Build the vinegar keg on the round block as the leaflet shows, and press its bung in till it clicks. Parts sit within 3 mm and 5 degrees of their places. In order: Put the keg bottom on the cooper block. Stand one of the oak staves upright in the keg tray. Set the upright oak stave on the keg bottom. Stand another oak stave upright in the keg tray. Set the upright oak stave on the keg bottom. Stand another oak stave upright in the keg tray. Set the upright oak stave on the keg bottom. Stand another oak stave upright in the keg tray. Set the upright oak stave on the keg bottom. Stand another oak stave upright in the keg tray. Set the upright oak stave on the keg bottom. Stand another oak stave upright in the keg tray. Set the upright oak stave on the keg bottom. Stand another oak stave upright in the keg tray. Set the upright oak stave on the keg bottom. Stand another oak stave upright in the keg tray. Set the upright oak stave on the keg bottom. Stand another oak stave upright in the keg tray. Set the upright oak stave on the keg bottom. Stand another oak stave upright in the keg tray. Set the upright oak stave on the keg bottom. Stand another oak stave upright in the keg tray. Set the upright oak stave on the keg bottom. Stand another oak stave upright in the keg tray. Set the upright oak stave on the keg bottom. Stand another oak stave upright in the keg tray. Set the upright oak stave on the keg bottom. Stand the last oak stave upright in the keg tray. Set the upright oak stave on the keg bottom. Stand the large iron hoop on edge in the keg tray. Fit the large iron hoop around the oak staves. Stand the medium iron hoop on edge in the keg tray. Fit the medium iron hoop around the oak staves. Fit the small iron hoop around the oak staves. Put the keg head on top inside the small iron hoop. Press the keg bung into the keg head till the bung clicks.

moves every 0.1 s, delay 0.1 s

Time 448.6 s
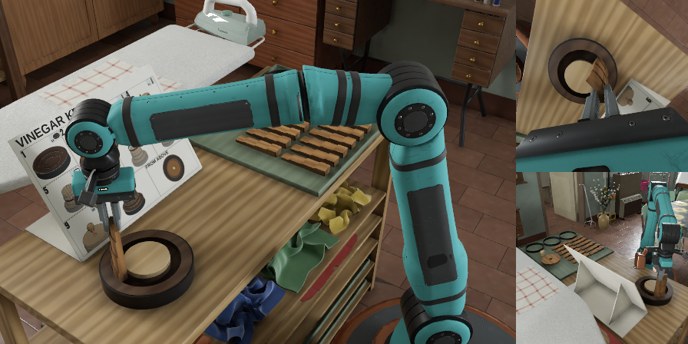C537 R429701470500600500401500486010

hold
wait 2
R502499501500500500514
R502499501500500500511
hold
hold
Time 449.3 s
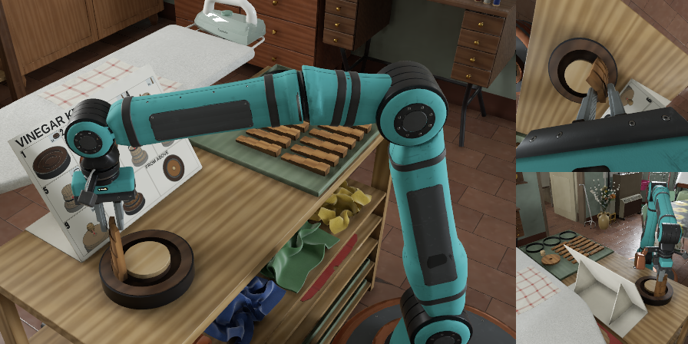C537 R429701470500600500401500486021

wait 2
R501485500
R502471500
R503456503
R505446508499498500514
R510440519499496500500
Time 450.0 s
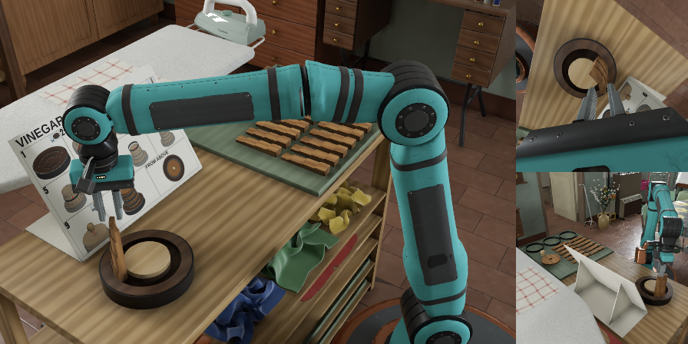C537 R429692470500600500401500485021

R515436530498494499500
R520435541498493499500
R523437549497492498500
R527446556497490498500
R530456563497489498500
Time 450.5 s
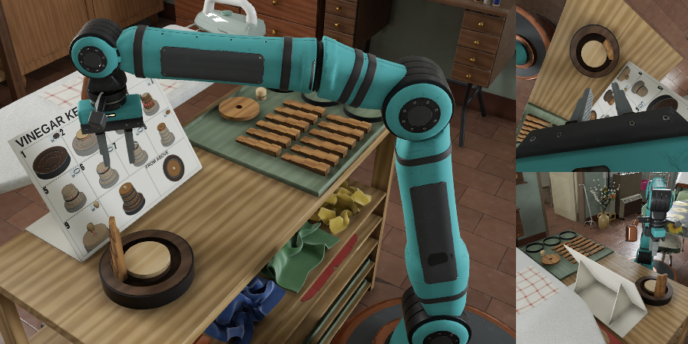C537 R435667484502600497403501477035

R533470569497487498500
R535481573496487497500
R536490575496486497500
R536495575496486497500
R537498575497486497500
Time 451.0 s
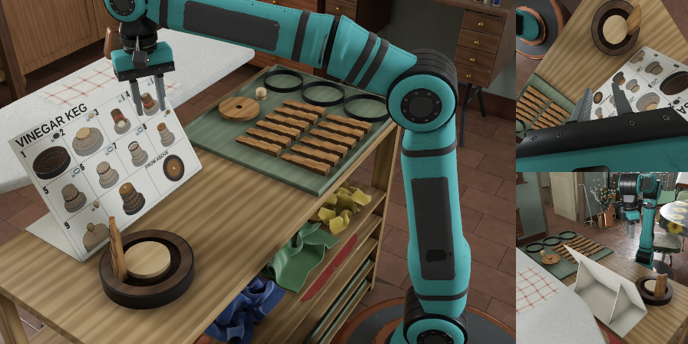C537 R448657513506599492409502459035

R537499576497486497500
R537499577497486497500
R536499577496486497500
R536499576496486497500
R536501576497487497500
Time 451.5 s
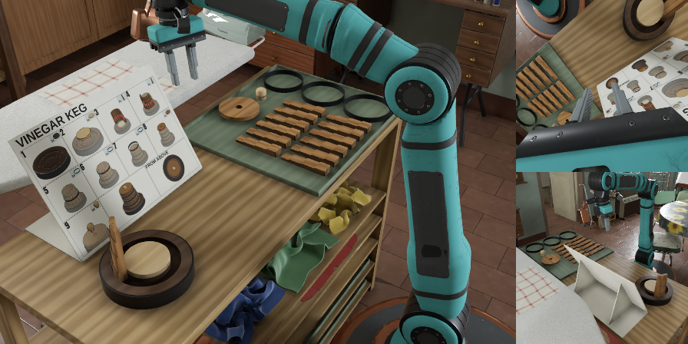C537 R463657543511599488418502442035

R536506576497487497500
R535514574497487497500
R533528569497487497500
R529543561497488498500
R524558550498491498500
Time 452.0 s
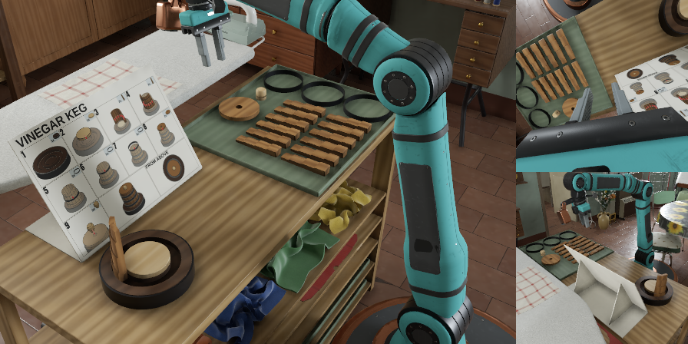C537 R477662573517597485430501428035

R519568540499493498500
R515575531499494499500
R513578526499495499500
R512579524499495499500
R511578523500496499500
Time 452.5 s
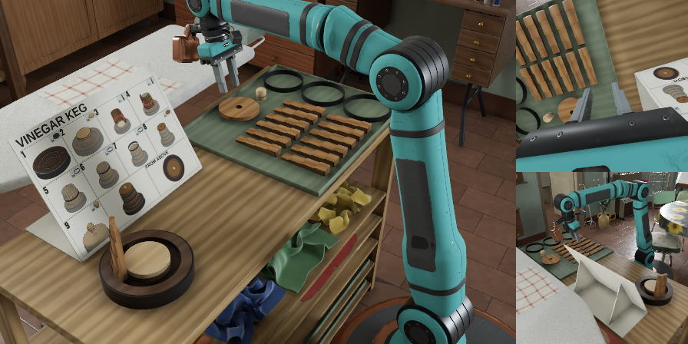C537 R484691588521596484438500422035

R511572521500496499500
R510564518500497500500
R508549514500497500500
R506535510
R504521506
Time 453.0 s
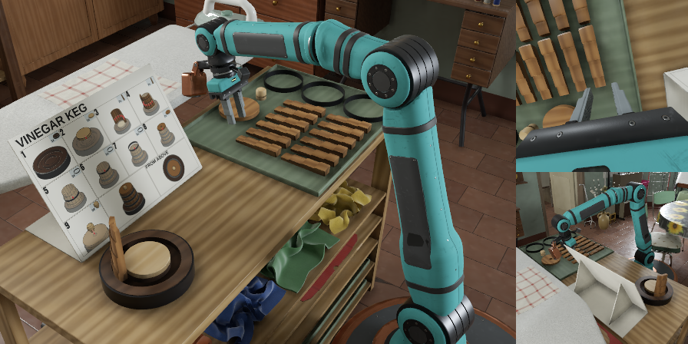C537 R488718596523596484442500419035

R502511503500499500500
R501505501
hold
hold
hold
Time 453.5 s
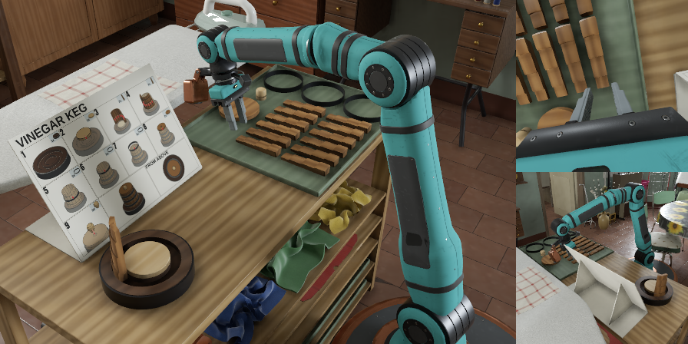C537 R488722597523596484443500418035

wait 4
R500499499
R500499498
R499499498
hold
hold
hold
R504506497
R507513496
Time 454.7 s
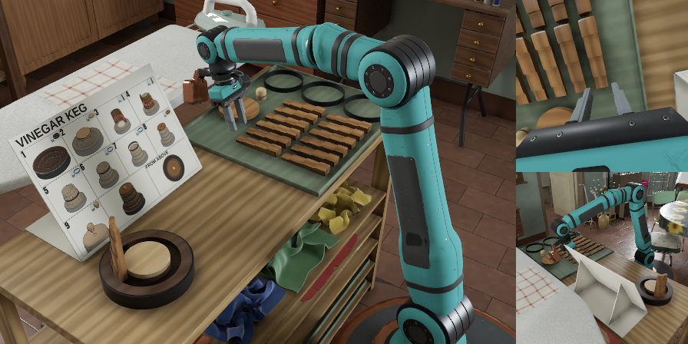C537 R488722597523596484443500418035

R508519495
R506520496
R504520497
R502518499
R501512499
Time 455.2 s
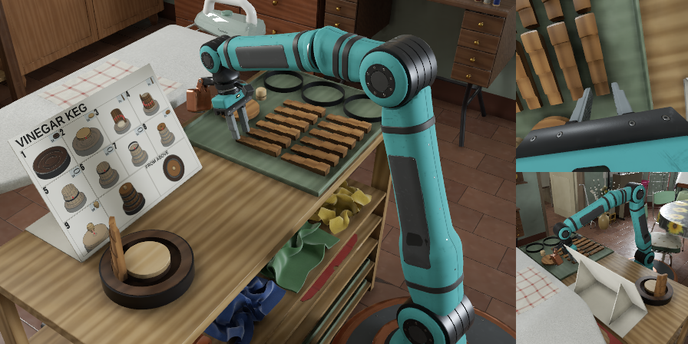C537 R490729596523596484443500418035

hold
hold
hold
R500499499500499500479
hold
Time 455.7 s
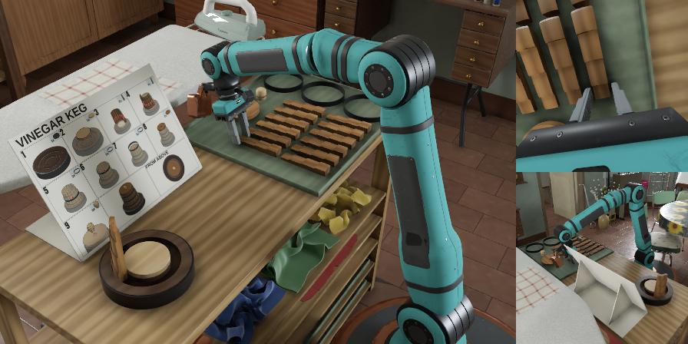C537 R490733596523596484443500418035

hold
R501499500
hold
hold
hold
R500486499
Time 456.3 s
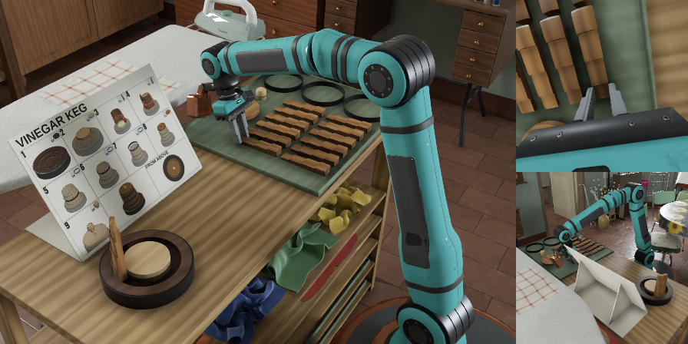C537 R490733596523596484443500418025

R500473499501501501500
R500458500503502502500
R500451502506504503500
R499454504511506505500
R499461506516509506500
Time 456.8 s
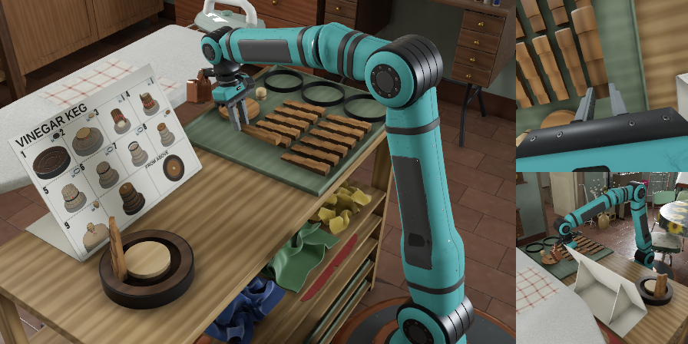C537 R490720596520597487441502419025

R499470506519510508500
R500474505520511509500
R501478504520511509500
R502479502520512509500
R501480501521512509500
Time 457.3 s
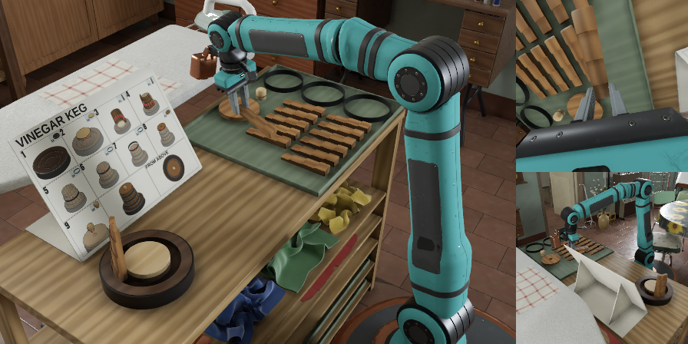C537 R490709599510599510429514431025

R502480499521512509500
R502481498521511509500
R504481496520511509500
R504482495520511509500
R504482493521511509500
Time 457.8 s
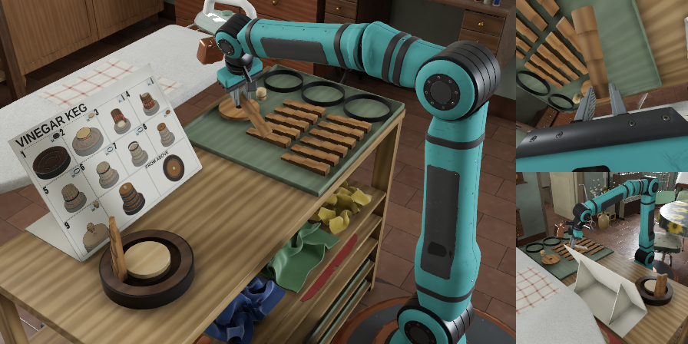C537 R491702599502593537417522449025

R504483492521511509500
R504484490521511509500
R505485489520512509500
R505486487520512509500
R505487486520512509500
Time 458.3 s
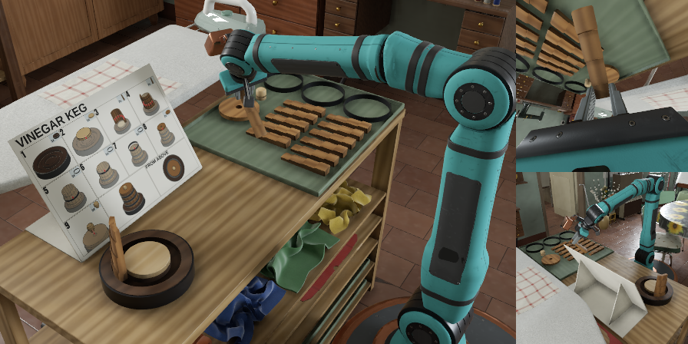C537 R492695595499578563407523471025

R504488485520511509500
R504489484520511509500
R504491483520511509500
R504492482520512509500
R504494481521512509500
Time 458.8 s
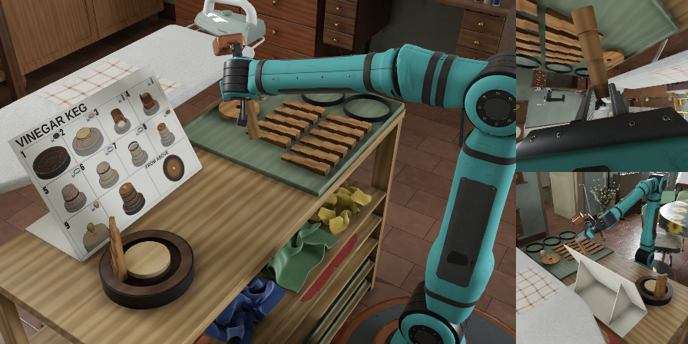C537 R494691589503557582402516492025

R503498481521512509500
R503502480520512509500
R502512481518511508500
R502521484515509506500
R501528489510506504500
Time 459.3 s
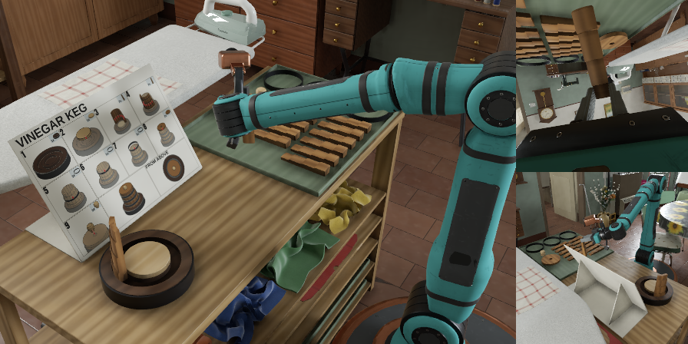C537 R495693581511534593401503511025

R501528494
R501521498
hold
hold
hold
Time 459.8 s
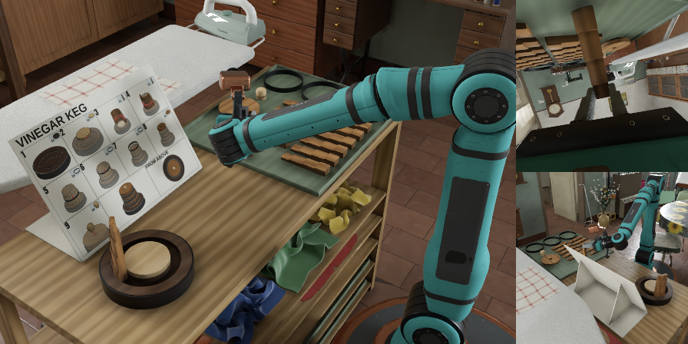C537 R495702579514528595401500515025

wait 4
R501499500
hold
hold
R502502500
R502505500
R501505500
R501503500500500500523
hold
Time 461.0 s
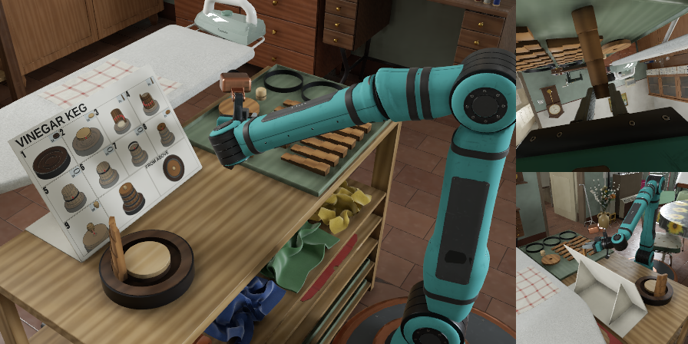C537 R495703580514528595401500515025

hold
hold
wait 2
R500499499495494497500
R500500499490487492500
R501500500482479487500
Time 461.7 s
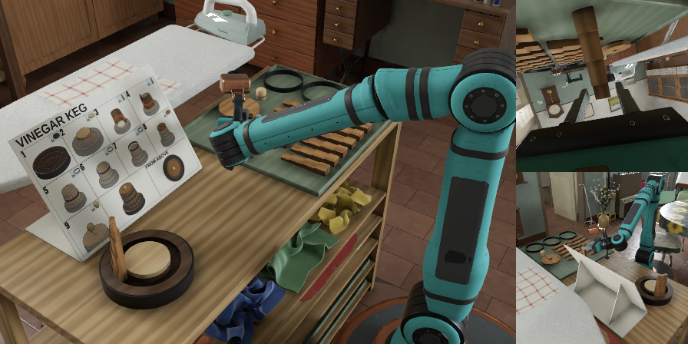C537 R495704580514529595401501514048

R501500500477473483500
R500500500475471482500
R500500499475470482500
R499500499476471483500
R499499499477471484500
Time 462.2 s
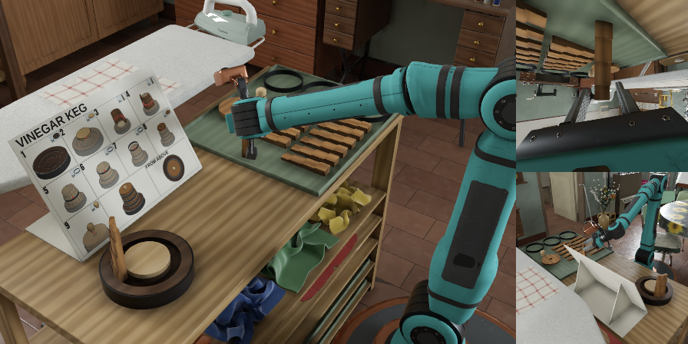C537 R495705580493555583405522477048

R499498499477472485500
R500499499477472484500
R500499499477472483500
R500500499475471482500
R500500499473469481500
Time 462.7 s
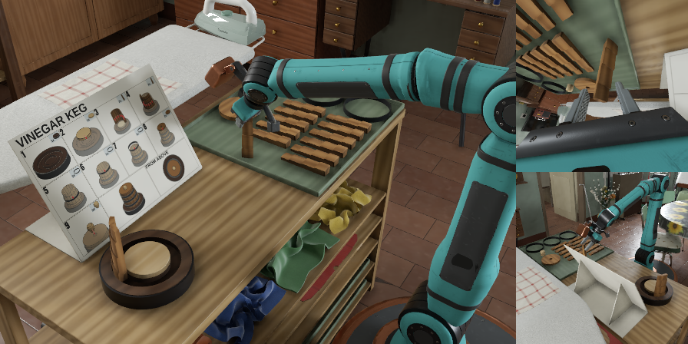C537 R495705580482582555428528436048

R501500499471467480500
R501500499472467480500
R501500498474470482500
R501500498479476486500
R501499498485483489500
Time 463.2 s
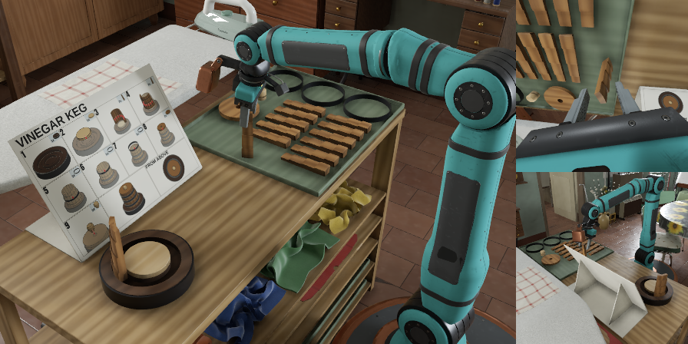C537 R495705580492599514470511405048

hold
R502499499496496497460
R501499499498499499460
R501499500499500500460
hold
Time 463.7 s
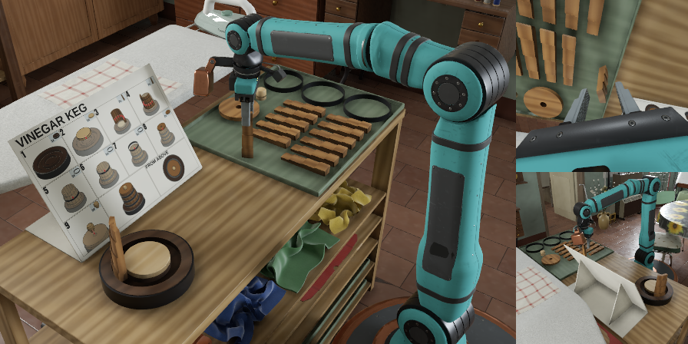C537 R495705579499600500485500401048

R501499499500500500462
hold
hold
hold
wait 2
R500486500
